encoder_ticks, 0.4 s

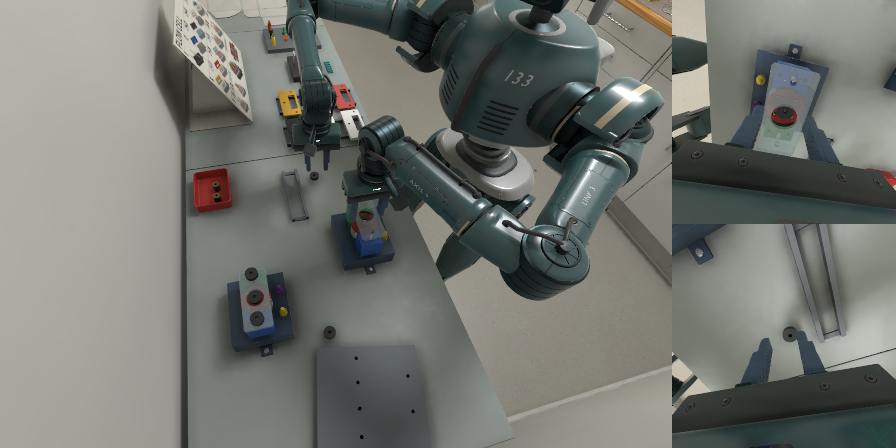R joints 95 54 -107 121 -94 77 6, 380 -205 65, 0 0 -100, 88 -48 -1, 34. L joints 87 20 -86 105 88 -94 -25, 394 19 124, 0 0 -100, 94 -34 0, 52. Torso joints 404. Base. Camera 713 321 711, -35 -44 -83, -82 57 4
3130,2658,830,3422,982,2926,2114,34,3039,2273,1068,3241,3052,983,1763,52,404,0,0,2048

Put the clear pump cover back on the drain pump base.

3107,2676,789,3412,940,2883,1999,34,3042,2273,1059,3241,3053,991,1763,43,406,0,0,2048
